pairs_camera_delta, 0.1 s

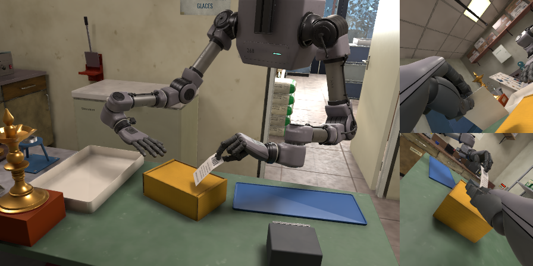R -200 100 1219, 25 96 13, 75 -10 -65, 30, tips 55 104 74, 30 143 97, 5 154 102, -20 144 97, -44 122 85. L 62 72 999, -87 48 7, 48 81 34, 0, tips 15 -40 123, 21 -51 125, 5 -51 124, -12 -43 56, -28 -40 51. Base. Camera 607, 3 -94 -35

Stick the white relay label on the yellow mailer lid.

R: position x=+0 y=+0 z=+0 rotation rx=+0.0 ry=+0.0 rz=+0.1 index index_x=+0 index_y=+1 index_z=-1 middle middle_x=+0 middle_y=+0 middle_z=-1 ring ring_x=+0 ring_y=+0 ring_z=+0 little little_x=+0 little_y=+0 little_z=+0 | L: position x=-22 y=-6 z=+9 rotation rx=+0.2 ry=+9.5 rz=+3.3 thumb thumb_x=+1 thumb_y=-8 thumb_z=-3 index index_x=+0 index_y=+5 index_z=-2 middle middle_x=+0 middle_y=+4 middle_z=-2 ring ring_x=+0 ring_y=+0 ring_z=+0 little little_x=+0 little_y=+0 little_z=+0 | base forward=+0 left=+0 turn_left=+0.0
